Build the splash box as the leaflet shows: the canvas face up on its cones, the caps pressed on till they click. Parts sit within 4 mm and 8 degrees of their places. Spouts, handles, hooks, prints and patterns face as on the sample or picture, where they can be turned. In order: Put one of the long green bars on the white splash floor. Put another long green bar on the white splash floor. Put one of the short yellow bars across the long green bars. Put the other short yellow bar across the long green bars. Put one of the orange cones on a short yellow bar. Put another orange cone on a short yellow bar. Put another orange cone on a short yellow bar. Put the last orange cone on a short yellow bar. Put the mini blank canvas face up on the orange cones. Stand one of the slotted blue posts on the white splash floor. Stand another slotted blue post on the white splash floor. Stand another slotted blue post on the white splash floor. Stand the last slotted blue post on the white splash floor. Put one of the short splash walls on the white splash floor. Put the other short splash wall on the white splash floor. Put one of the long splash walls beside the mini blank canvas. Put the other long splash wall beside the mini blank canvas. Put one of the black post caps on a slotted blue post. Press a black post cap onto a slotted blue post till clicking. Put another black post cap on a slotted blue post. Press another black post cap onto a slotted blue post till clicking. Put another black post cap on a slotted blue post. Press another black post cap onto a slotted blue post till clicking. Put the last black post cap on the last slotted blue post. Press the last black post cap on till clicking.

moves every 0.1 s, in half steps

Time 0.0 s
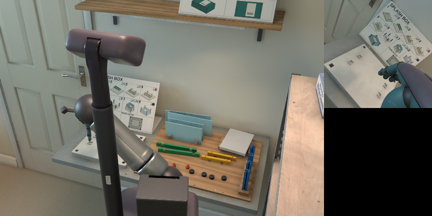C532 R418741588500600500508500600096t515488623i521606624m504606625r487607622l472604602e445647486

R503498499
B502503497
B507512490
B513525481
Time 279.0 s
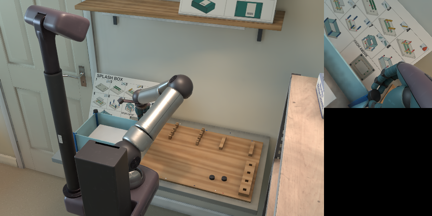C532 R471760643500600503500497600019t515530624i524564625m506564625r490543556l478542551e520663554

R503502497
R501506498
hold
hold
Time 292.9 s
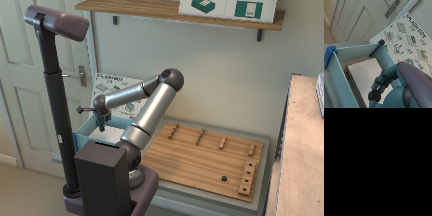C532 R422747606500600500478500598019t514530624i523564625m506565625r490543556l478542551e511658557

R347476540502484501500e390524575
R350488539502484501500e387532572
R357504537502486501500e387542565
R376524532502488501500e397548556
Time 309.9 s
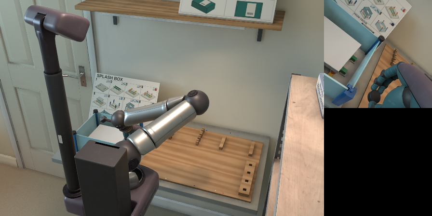C532 R462758590500600500535500594019t515529624i524562625m507564625r490543556l478542551e536676544

R415492516e429508585
R445498510e453506553
R471500504e473506528
hold
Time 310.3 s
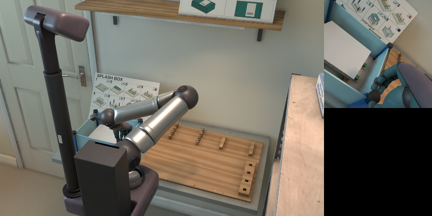C532 R450758592501600500535500594019t515529624i524562625m507564625r490543556l478542551e526677555

hold
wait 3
R503500497
R506500496t500512497i499495499
hold
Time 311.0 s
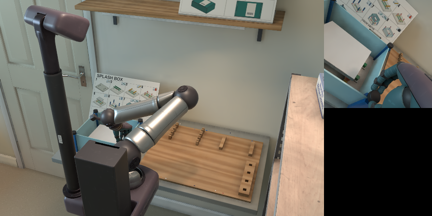C532 R450758592500600500535500594019t515529624i524562625m507564625r490543556l478542551e526677555

hold
hold
hold
R499502497501500498500
R497506497
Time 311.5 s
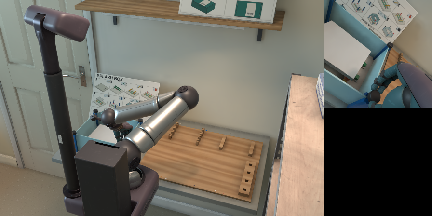C532 R451758592500600500535500594019t515529624i524562626m507564625r490543556l478542551e526677555

R497508497
R499508497
R501506498
hold
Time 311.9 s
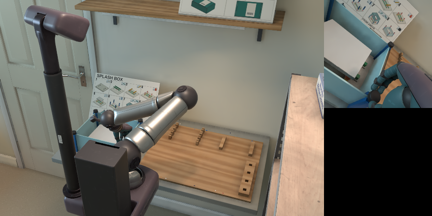C532 R451759592501600500535499594019t515529624i524562626m507564625r490543556l478542551e525677556

R499502497
hold
R499500496
R501502496
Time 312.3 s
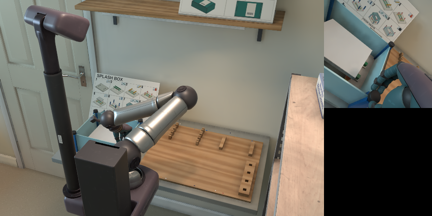C532 R450760592501600500535499594019t515529624i524562626m507564625r490543556l478542551e525678557

R501504496
R501506498
hold
hold
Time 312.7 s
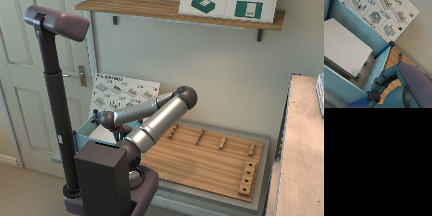C532 R451761592501600500535499594019t515529624i524562626m507564625r490543556l478542551e525678557

R501500498
hold
hold
Rt500506499i499497499m499497499
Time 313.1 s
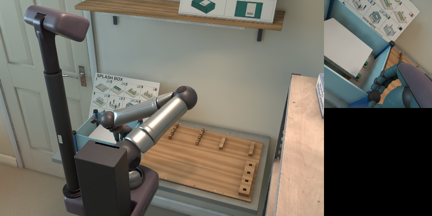C532 R451761592501600500535499594019t515529624i524562626m507564625r490543556l478542551e525678557

Rt500501500i500500501m500499500
Rt500498500i500502500m500502500
Rt500496500i500504500m501504500
hold
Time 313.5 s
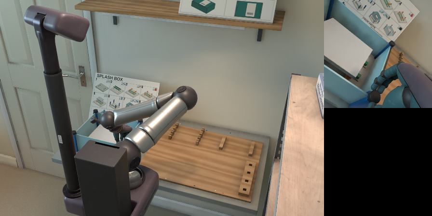C532 R451761592501600500535499594023t514527624i524564626m507566626r490543556l478542551e525678557

Rt500498500i500504500m500503500
Rt500501500r500499502l500499501
Rt501501500r500498506l501498505
Rr500498505l500498504
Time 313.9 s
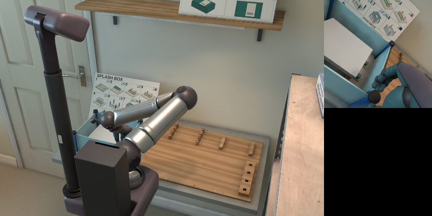C532 R451761592501600500535499594028t514525624i524568626m507569626r490542557l478541551e525678557

R501496498r500498507l501498504
R501492498l501498503
R501486498r500500504l501499503
R501482496t500504500i500493499m500494499r500500502l500501503
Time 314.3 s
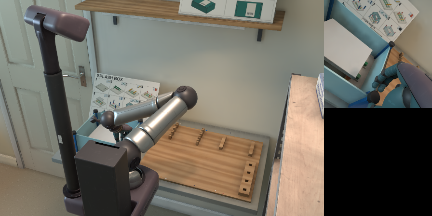C532 R451760592501600500535499594028t515526624i524568626m507569626r490540565l479538557e525677557

R500480494l500501502
R500482494499500502500t500504501i499493500m500495500r500500501
R501488496t500504500i499495500m500496500
Rt500504500i500495500m500496500
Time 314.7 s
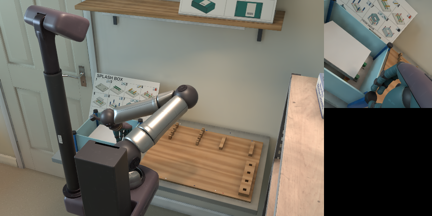C532 R451757591501600500535500594016t515530625i524560626m507562625r490540566l479539559e526676555

Rt500506500i500494500m500495500
Ri500495500m500495500
R501500498t500505500i500494500m500495500
R501502498t500506500i500495500m500495500
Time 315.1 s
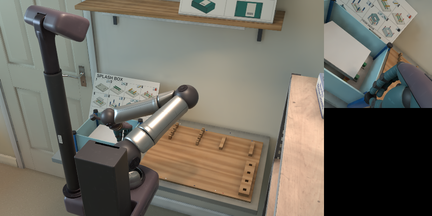C532 R451757592500600500535500594004t515536625i524554626m507556625r490540566l479539559e526676555

R501506498t500506500m500495500
R501510498t500506500m500496500
R501516498t501511496i498494498m499495498r500500499l500500499e500516506
R501518498t502521491i497489495m499490495r500500497l500501498e502518507
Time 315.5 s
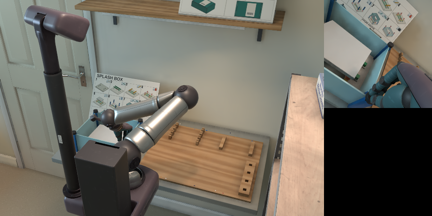C532 R451758592500600500535500594000t515542625i524551626m507551625r490540566l479539559e526676555

R503524499t503527487i496486494m498487493l501500497
R504528499t505536479i495482490m498484490r500500497l501501497
R505530498t504532482i495485492m497487492r500500497
R505530498t503528486i496487494m497490494r500500497l500500498
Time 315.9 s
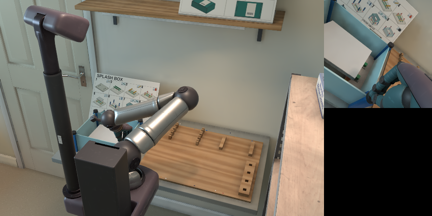C532 R451759592500600501535499594000t515545623i523548625m507549624r490540562l479540556e526678556

R505530498t506536478i495483491m498484490r500500497l500500498
Ri494485491r500500497l500500498
Rt505532481i494487493m499487492l500501498
R503526497t506534479i494485492m499486491r500501498l500501498
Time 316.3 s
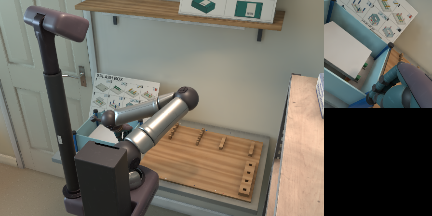C532 R450759592499600501535499594000t514546623i523547624m505548623r490540559l479540553e526678556

R504518495t507536477i494483491m499485490
R504512495t506534480i495485492m499486491l500501499
R501508496t505531482i495487493m499487492r499501499
R501504496t505529484i495488494m499488493
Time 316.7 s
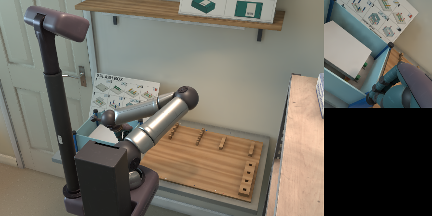C532 R451759592500600501535500594000t515546623i523547624m506548623r490541557l478541552e526677555

Rt505528485r500501500
Rr500501500
Rt503523487i494491495m499489493
Rl501500501
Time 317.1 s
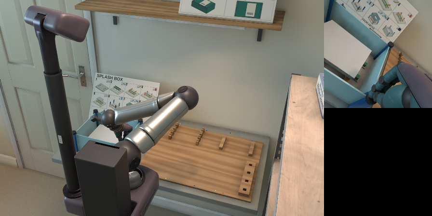C532 R451759592500600500535500594000t514549622i522547624m506548624r490542557l478542552e526677555

Rt504525485i495489494m499488492
Rt508534478i497481490m498483489
Ri497482490l500500499
Rt506532478i495484491r500501499
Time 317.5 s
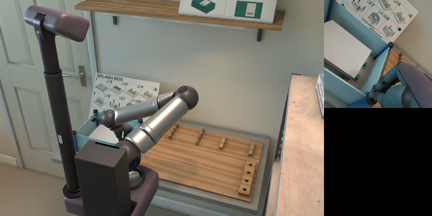C532 R451759592500600500535500594000t515550622i523546624m506548624r490542557l479542552e526677556

R499502496t504527481i497488493m498487491r500500499
R499496496t501507494i501502500m499501498r500498503l500500501
R500482494t499482501i504515503m499517502r500499504l501498506
R502466494t498472503i504520504m499522504r500498508l501498504
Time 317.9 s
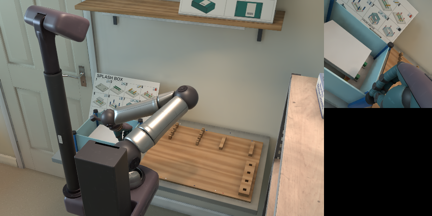C532 R451758592500600500535500594000t515550619i524550624m505552622r490541559l478541553e526677555

R513442494t498476503i503519503m499517504l500499503e518470468
R529416491t499476501i501519500m500518501r500499505l500500502e532460441
R543398488t501475500i500523499m500523500r500500502e544454418
R554392486t501469501i500532498m501531500l500500502e551454401
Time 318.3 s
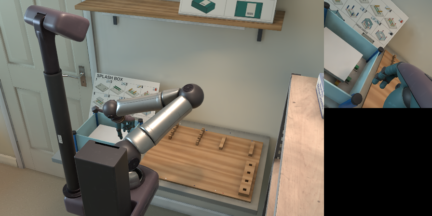C532 R454746591500600500535500594047t513516623i526577627m505579626r490540566l479540557e531670547

R552402485t501472500i498527498m501528500l500500502e547464404
R545420487t501482499m501517499e537478420
R529446489i499507498
R517470493i499503499l501499501
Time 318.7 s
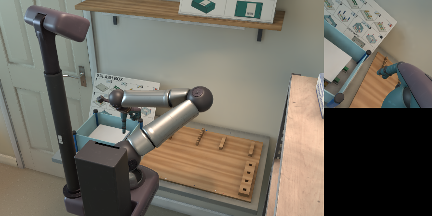C532 R462732589500600500535500594096t514488623i525604625m506606626r490540566l478540559e537665533

Rt501500500i499502499m501500499
hold
hold
hold
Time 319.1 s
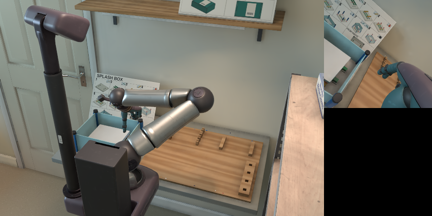C532 R463730589500600500535500594096t515488623i524606624m507606625r490540566l479539560e538665531

R499500497
hold
hold
hold
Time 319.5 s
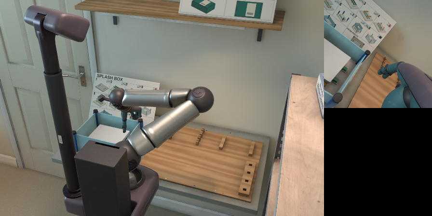C532 R463730589500600500535500594096t515488623i524606624m507606625r490540566l479539560e538665532

hold
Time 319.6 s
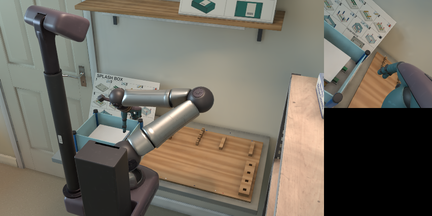C532 R463730589500600500535500594096t515488623i524606624m507606625r490540566l479539560e538665532

hold
hold
hold
hold
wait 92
done
